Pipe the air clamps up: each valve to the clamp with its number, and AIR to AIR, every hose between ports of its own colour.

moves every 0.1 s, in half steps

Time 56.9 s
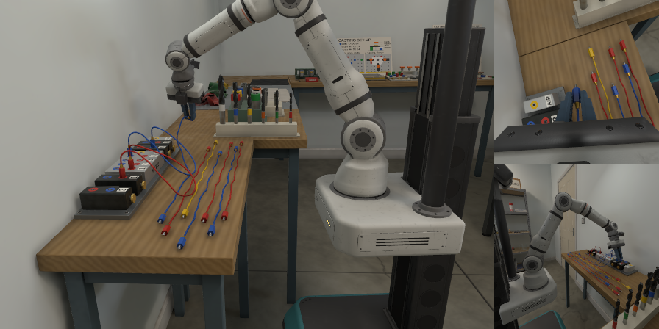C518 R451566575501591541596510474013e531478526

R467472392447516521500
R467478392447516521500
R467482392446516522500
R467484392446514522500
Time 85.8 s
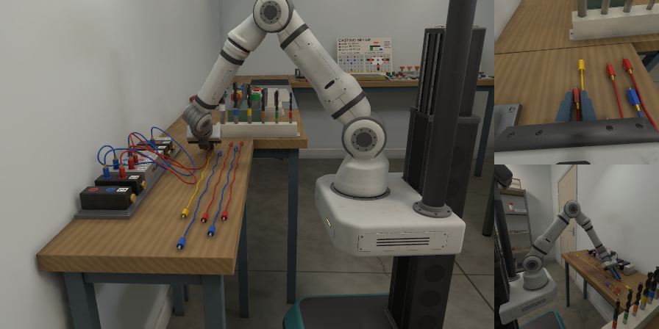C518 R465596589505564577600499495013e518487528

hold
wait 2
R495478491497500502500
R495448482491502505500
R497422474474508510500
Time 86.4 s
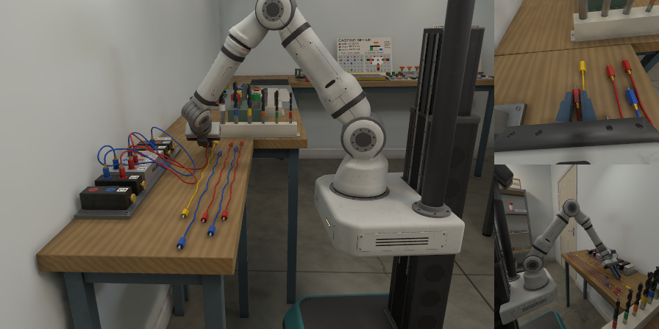C518 R464591587504566575600500494013e521484527

R499416473459514517500
R492420474449516520500
R490426474446516522500
R483432475445518520500
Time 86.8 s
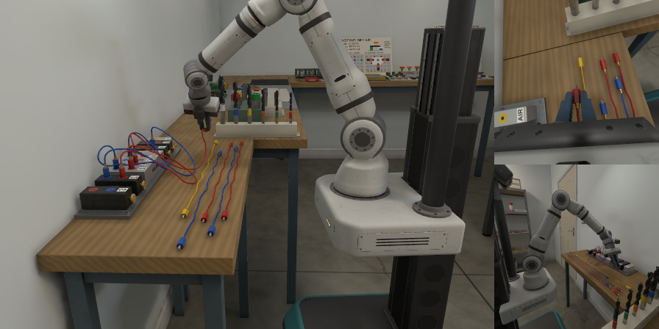C518 R463575582501587550598509482013e536476526

R478438473445518520500
R471448473445516520500
R464454472446516522500
R456460472447518521500
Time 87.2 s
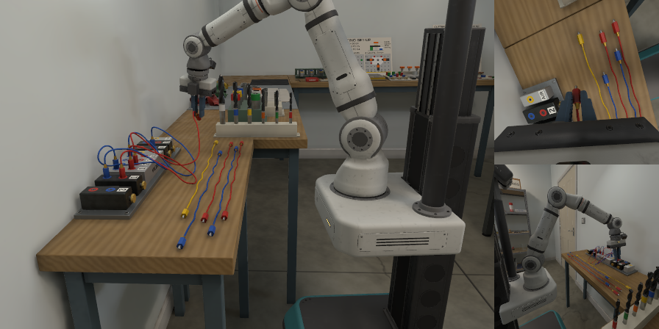C518 R457564576491599514593513467013e540475530

R449466471446518519500
R446472473445518520500
R441480476445518520500
R434490480446518522500
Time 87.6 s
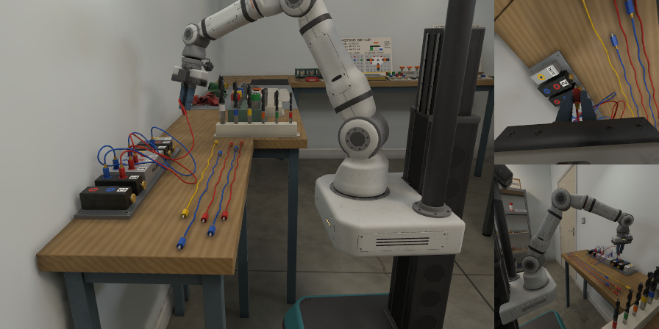C518 R446558571478595478587509451013e535478537

R427502481447516521500
R422522492449516520500
R420540497456514516500
R436558502474508510500
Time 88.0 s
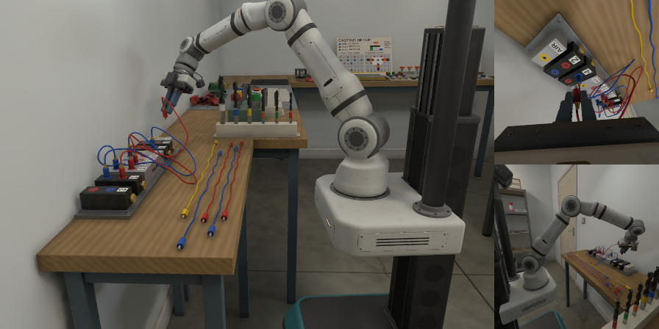C518 R430561569462579451580501440013e525488547

R456564500
R477558497498502501500
R492546498
R500526500
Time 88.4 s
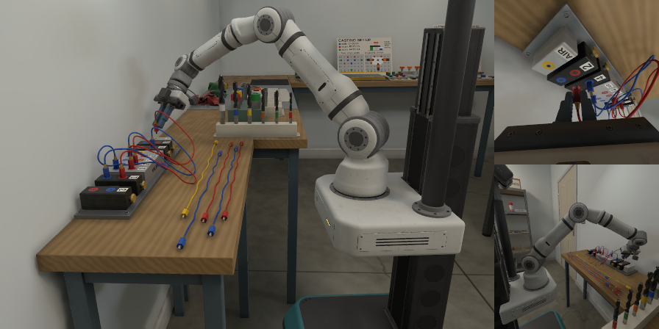C518 R424572568460576448579499439013e519494551

hold
hold
hold
hold
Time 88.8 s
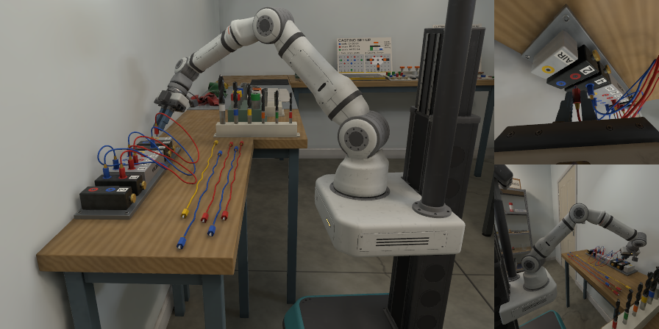C518 R424573568460576448579500439013e519495551

hold
hold
R503512501
R503524501500498500500
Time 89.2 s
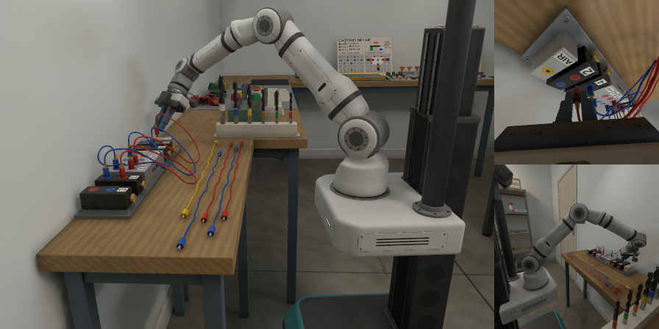C518 R425575569460576448579500439013e519495551

R501528502
R500526500
R502528499502500499500
R499532498503500498500
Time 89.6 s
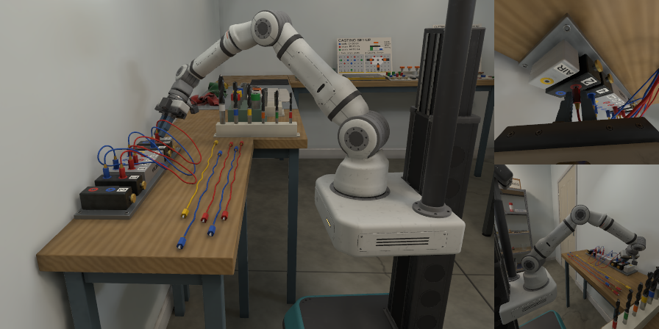C518 R424580569460576448579500439013e517497552

R501540497506500494500
R499550498508500491500
R499544498
R501542497
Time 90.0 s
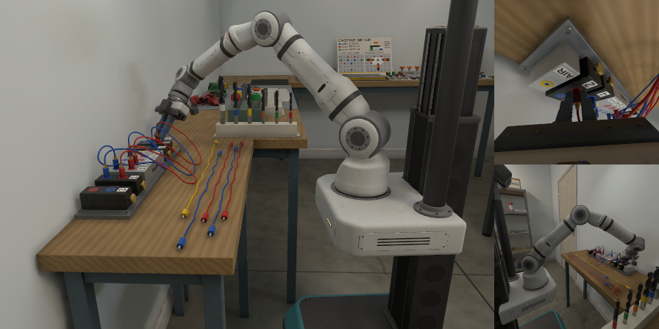C518 R424581569460577450579501439013e516497552

R501526497502500495500
R502510499498500497500
R502502499497500499500
R502496499497500499500
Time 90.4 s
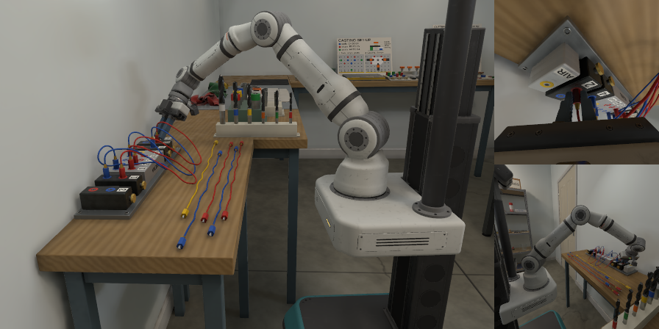C518 R424581569460576449579500439013e517497552

R502494499
hold
hold
R502494499498500501510
hold
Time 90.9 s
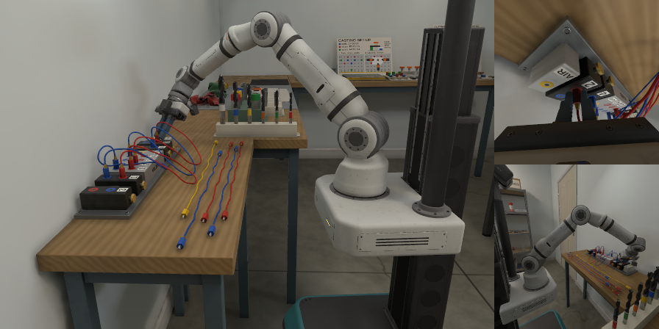C518 R424581569460576448579500439014e517497552

hold
hold
R507490508
R520466523
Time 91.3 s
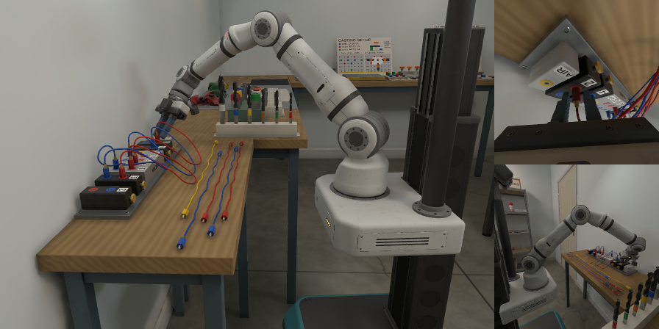C518 R425580569460575448579500439023e517497552

R534438540
R546416549
R555408533498506492500
R562414495494518481500
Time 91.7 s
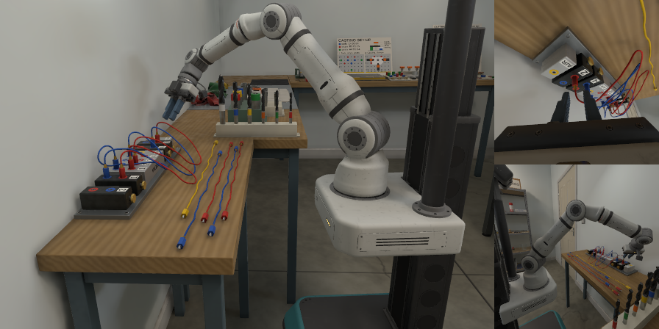C518 R433564577460576448578498438023e525491553

R557434451489530469500
R548456422486536464500
R537476412484538461500
R530488412483538459500
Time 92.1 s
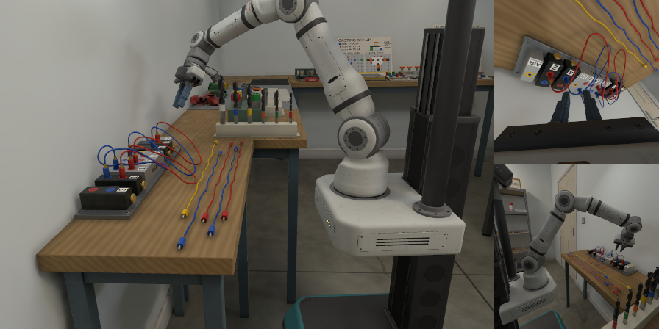C518 R444554564467580450558476422023e535480542

R527492413485540458500
R523494415486540460500
R522496416486540460500
R521498419484540461500
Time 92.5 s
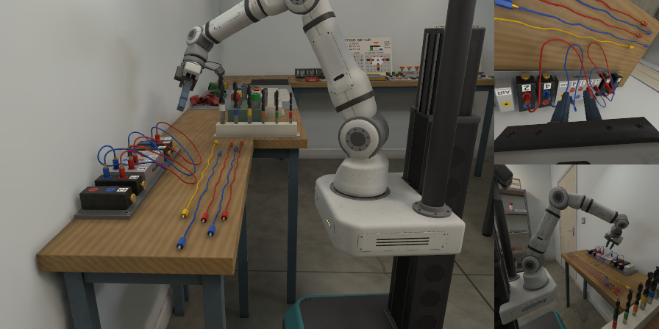C518 R449553547476583450524455414023e539476533

R519500420483540459500
R520500422483540459500
R518502423484540461500
R518502423484540461500
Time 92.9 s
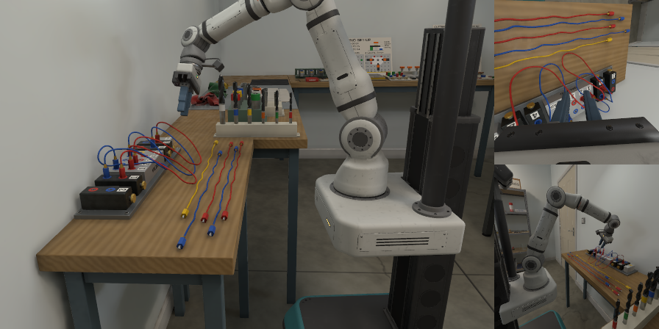C518 R453553531486583447485445418023e541474527

R518502423484538461500
R518504423483538459500
R517506421483540459500
R517506421484540461500
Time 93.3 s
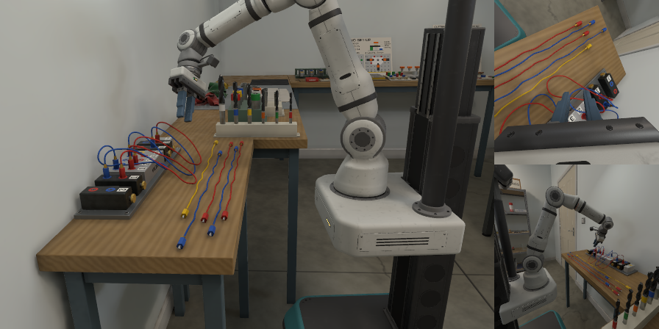C518 R457554515494580441448446433023e542473523

R517508421486540460500
R517508421486540460500
R518512418484540461500
R520514417484540461500
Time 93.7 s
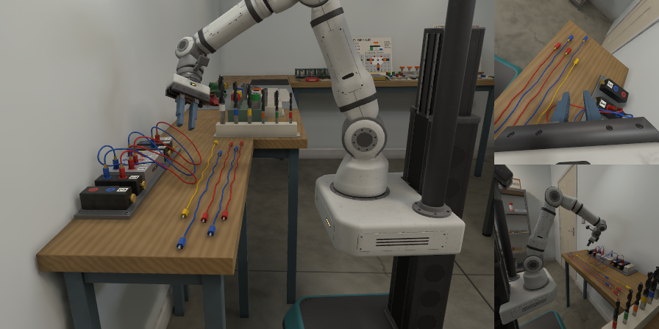C518 R460556498498575434419460457023e543472519

R519522416484540461500
R518528414484540461500
R517544417484540461500
R516562422484540461500
